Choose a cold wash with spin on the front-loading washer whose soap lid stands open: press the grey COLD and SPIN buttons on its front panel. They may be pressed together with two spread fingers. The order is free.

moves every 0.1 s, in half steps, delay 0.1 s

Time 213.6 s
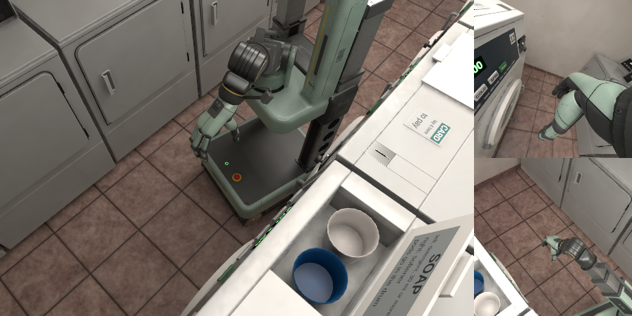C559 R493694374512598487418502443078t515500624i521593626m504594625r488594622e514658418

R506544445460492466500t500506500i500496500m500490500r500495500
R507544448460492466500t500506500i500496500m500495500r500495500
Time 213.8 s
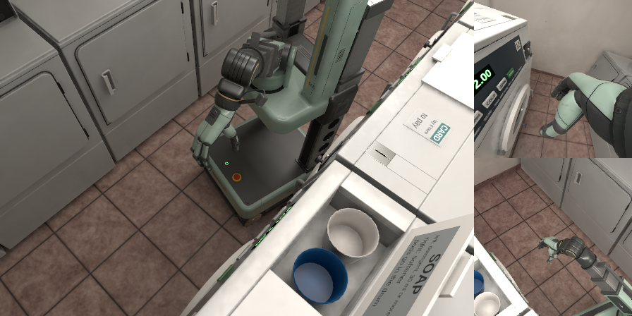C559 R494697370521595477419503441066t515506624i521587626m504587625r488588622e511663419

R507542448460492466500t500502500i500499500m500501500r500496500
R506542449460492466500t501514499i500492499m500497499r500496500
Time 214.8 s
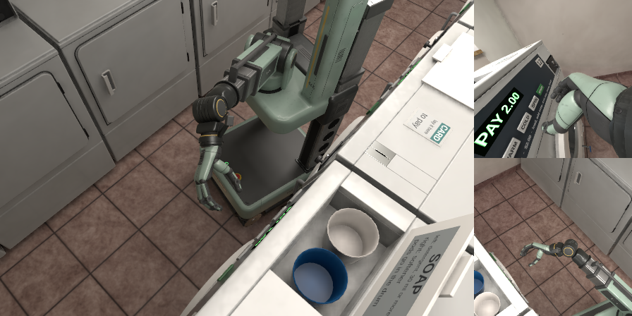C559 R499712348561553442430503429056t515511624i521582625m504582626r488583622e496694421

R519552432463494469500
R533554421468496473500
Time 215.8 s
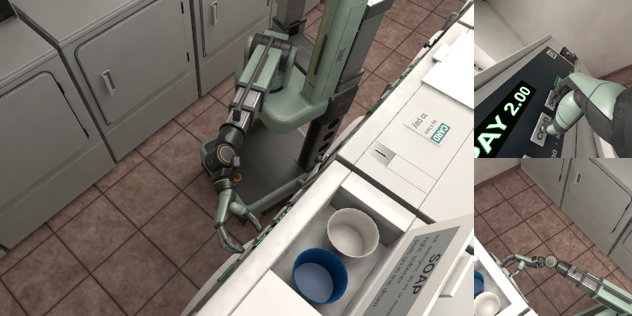C559 R512725327572525435433500426056t515511624i521582625m504582626r488583622e501718404

R521506482m500501500
R520506484
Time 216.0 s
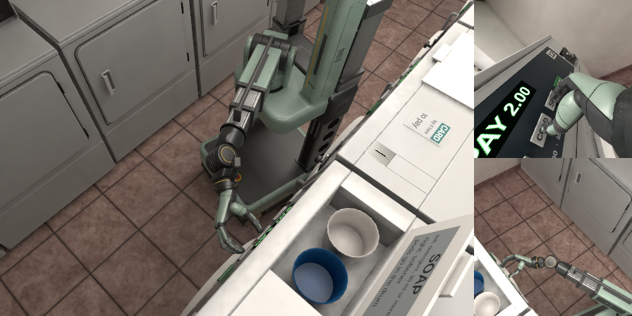C559 R512725326571525435432500426056t515510624i521582625m504582625r488583622e502718404

hold
Ri500501501
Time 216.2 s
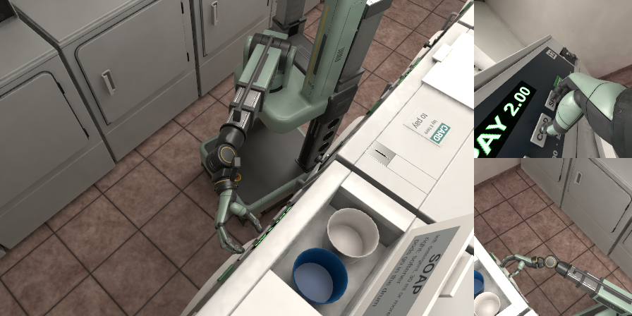C559 R512725326572525435432500426056t515510624i521582625m504582625r488583622e502718403

Rm500501501
Rt500502500m500502501
Rt500502501
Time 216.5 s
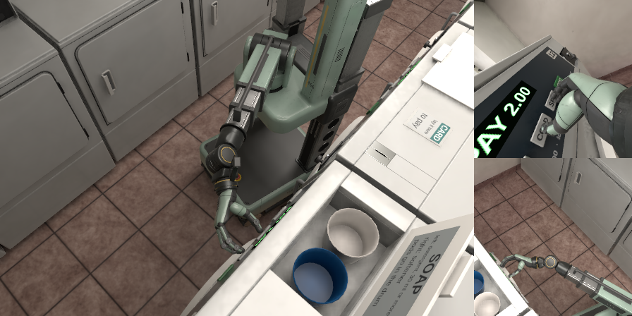C559 R512725326571524434432500426056t515510624i521582625m504582625r488583622e502719404

R505500496t501498501i501505501m500506501r500504500
R482492517t501493501i501510501m500511501r500507500
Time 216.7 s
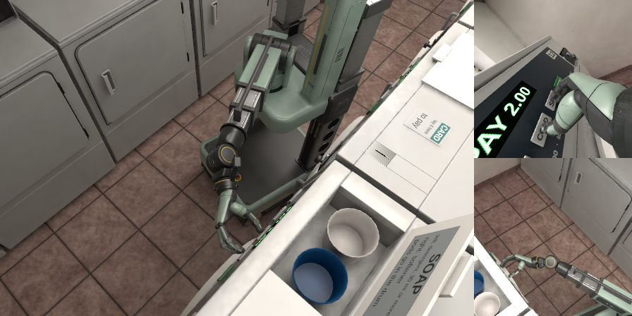C559 R512725326571524434432500426056t515511624i521582625m504582625r488583622e502719404

R454484542t501487500i501515500m501515501r500510500
R426474565t500483499i500517498m501517499r500511500
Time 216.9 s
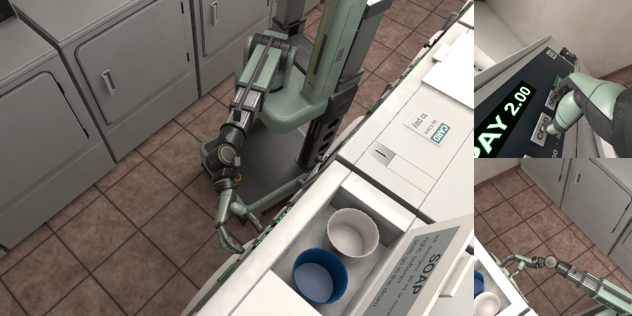C559 R512724327572525435433500426062t515509625i521586626m504587626r488587622e502718404

R413468578t500486499i500510499m500513499r500511500
R418470574t500490499i500506500r500510500
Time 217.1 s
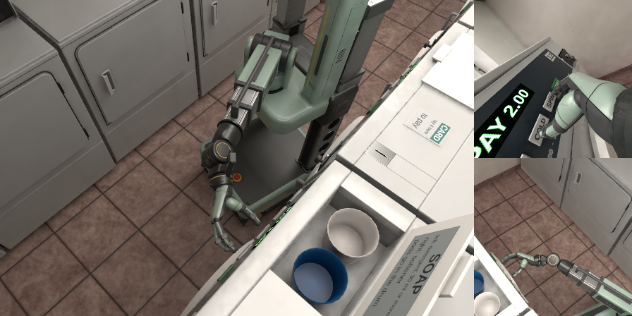C559 R508723331572525435433500426083t515499625i522597625m505598626r488594622e498717408

R433476562t500494498i500505499m499504500r500509500
R452482546t500497499m500502500
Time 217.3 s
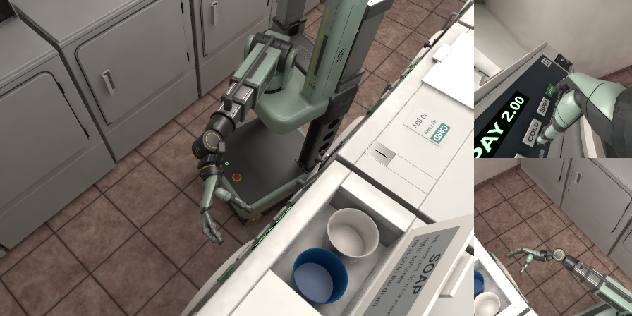C559 R501721337572525435433500426096t515491624i521603625m504605625r488601622e493715413

R469488530
R482492517
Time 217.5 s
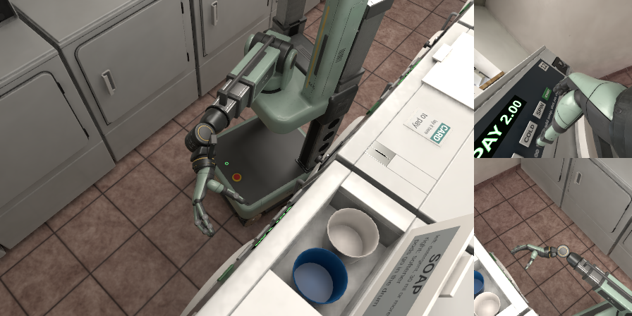C559 R497719340572525435433500426096t515489623i522605624m504606625r487605622e489714417

hold
hold
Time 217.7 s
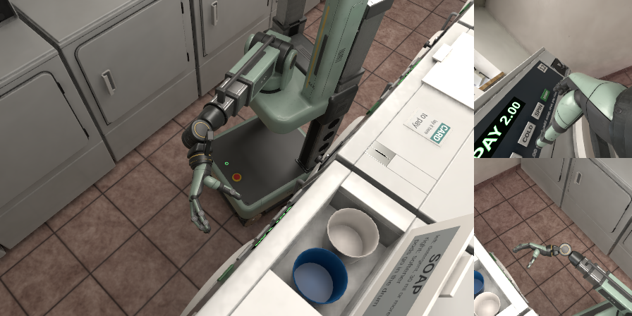C559 R495718343572525435433500426096t515488623i521606624m504606625r487606622e488713418

hold
hold
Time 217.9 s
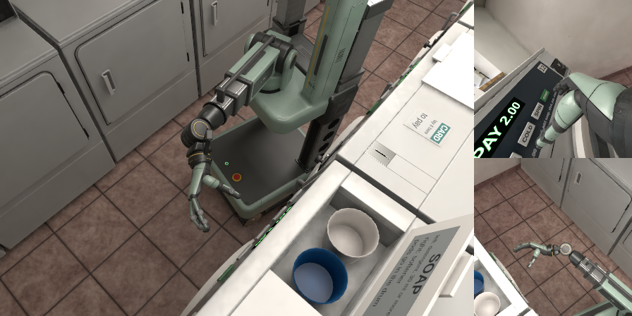C559 R495718343572525435433500426096t515488623i521606624m504606625r487606622e488713418

hold
hold
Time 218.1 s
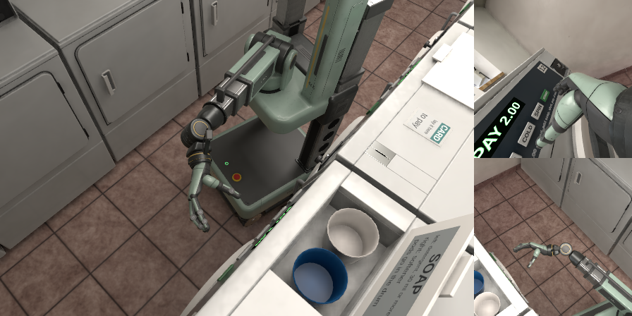C559 R494718343572525435433500426096t515488623i521606624m504606625r487606622e488713418

R497498501
hold
